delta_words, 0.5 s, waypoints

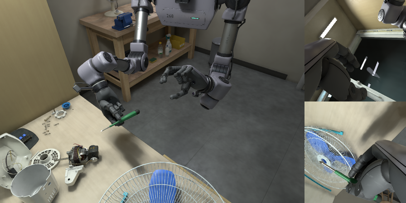R -142 513 503, 63 7 -77, -1 100 8, 13, tips 14 29 125, 21 55 125, 5 57 126, -12 43 55, -28 41 50. L 38 389 522, -70 3 -71, 47 77 -43, 44, tips 15 -17 124, 23 -77 125, 5 -77 125, -11 -40 66, -27 -37 60. Base. Camera 797, -3 65 76, 100 4 0

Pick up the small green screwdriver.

R right 48 down 5 near 10 tipaway 5 cw 3 tipright 18 close 12t501514496i500494498m500492496r500500500l500499501 L left 45 down 78 away 18 tipaway 10 cw 7 tipright 15t500501500i500500500m500500500r500500499l500500500
